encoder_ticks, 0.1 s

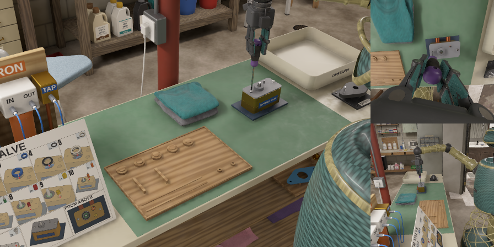R joints 129 52 62 98 115 92 65, 731 -325 266, -2 1 -100, -42 -91 0, 31. Torso joints 521. Base. Camera -243 816 1043, 61 -52 -60, -63 -77 3
3519,2641,2752,3164,3353,3090,2787,31,521,0,0,2048

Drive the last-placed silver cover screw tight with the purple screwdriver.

3492,2646,2790,3162,3336,3113,2494,22,522,0,0,2048
